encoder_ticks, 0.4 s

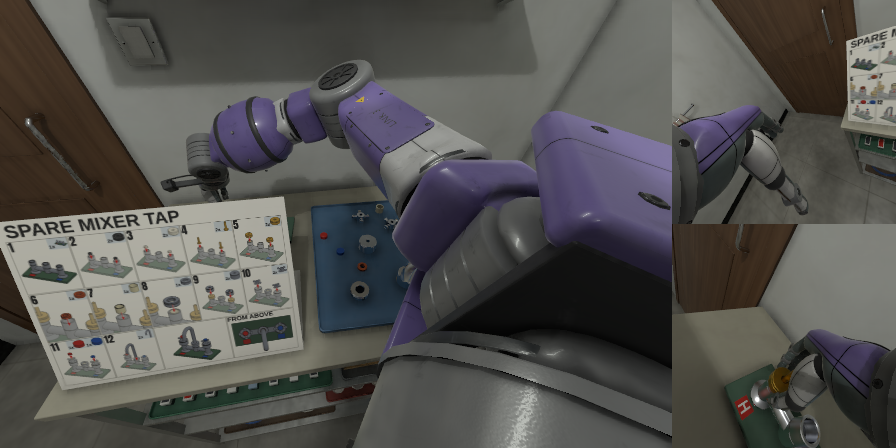R joints 125 46 -121 79 64 -51 73, 647 -326 90, 0 0 -100, 91 -41 0, 35, tips 15 22 125, 24 72 126, 6 71 126, -10 41 66. L joints 101 80 -40 131 84 -95 47, 401 290 319, 0 0 -100, -100 0 0, 96, tips 15 12 123, 21 -106 124, 4 -106 125, -13 -107 122. Torso joints 444. Base. Head -59 43. Camera 123 -72 484, 37 -63 -68, -86 -51 0
3469,2571,668,2942,2781,1473,2877,35,15,22,125,24,72,126,6,71,126,-10,41,66,3200,2954,1598,3534,3008,962,2584,96,15,12,123,21,-106,124,4,-106,125,-13,-107,122,444,0,0,2048,1371,2532

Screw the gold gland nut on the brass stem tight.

3430,2422,684,2791,2829,1197,3233,18,16,42,120,23,61,123,6,62,122,-10,41,61,3197,2955,1596,3534,3006,964,2584,96,15,12,123,21,-106,124,4,-106,125,-13,-107,122,445,0,0,2048,1372,2532
